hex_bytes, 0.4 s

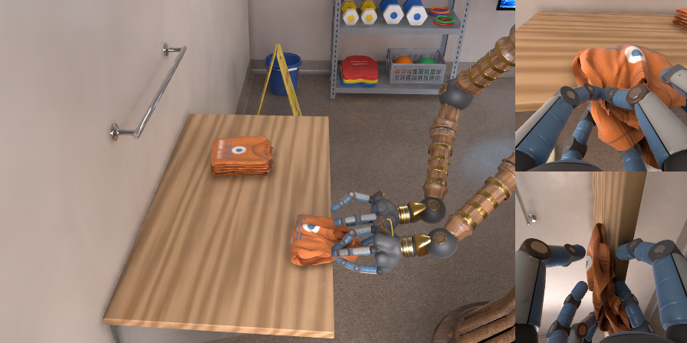R 215 1055 1222, -99 12 -3, 11 70 -71, 70, tips 0 -45 179, 44 0 179, 0 45 179, -45 0 178. L 202 1067 1100, -93 31 20, -8 -70 71, 4, tips 0 14 179, 13 2 180, -2 -9 180, -14 -2 179. Base. Camera 1080, -2 57 82, 100 3 0

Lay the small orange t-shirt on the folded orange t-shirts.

7F585D81F78B82F810B238008548037C88007FF8017C77FE8388007FE8088018017B87A87EFFFF800800800800800800800800800800800800800800800
